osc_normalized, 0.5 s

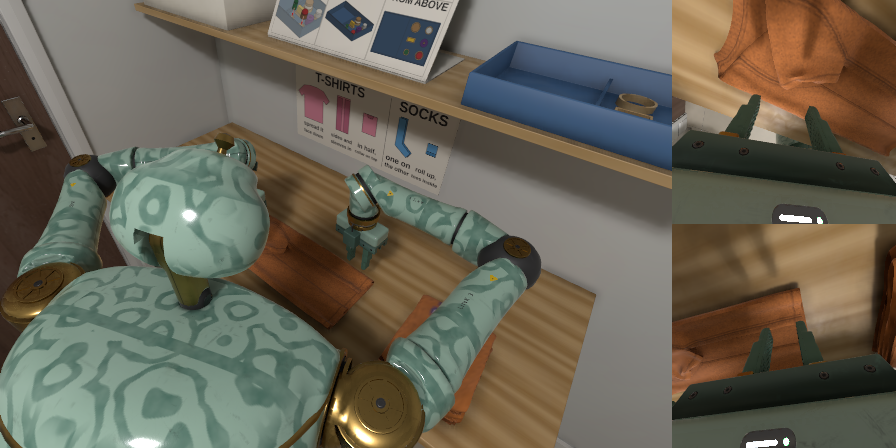R 516 -132 95, 0 -1 -100, -42 -91 1, 32. L 524 165 97, 0 0 -100, -14 -99 0, 60. Base. Camera -58 -226 732, 71 19 -67, 30 -95 4

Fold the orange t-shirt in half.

[0.001, 0.001, -0.003, 0.000, 0.000, 0.000, 0.42, 0.000, 0.000, 0.000, 0.000, 0.000, 0.000, -0.09, -0.007, -0.080, 0.043]
